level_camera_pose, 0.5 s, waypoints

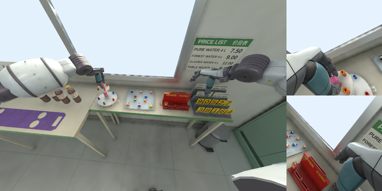R 360 414 457, -3 99 10, -30 -10 95, 119, tips 21 -14 152, 30 130 154, 6 130 155. L -319 478 563, -1 100 -1, 13 -1 -99, 21, tips 22 -37 153, 30 -78 154, 6 -79 154. Base. Camera 679, 0 74 68, 100 0 0
R590604364497599510470490595119t500500500i500500500m500500500 L420620391499600499513499401021t500500500i500500500m500500500 B500500500

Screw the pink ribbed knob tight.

L420619390500600500447500415007t500495499i500503499m500503499
